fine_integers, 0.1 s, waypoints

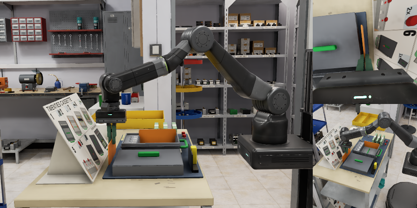R 725 169 102, 0 1 -100, 100 -2 0, 3. Base. Camera 550 1384 413, 0 -99 -14, -100 0 -1
72511,16930,10181,-22370,-22012,-71,292,0,0,0

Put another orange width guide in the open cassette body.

72346,16840,15609,-22414,-22055,15,0,1,-25,8
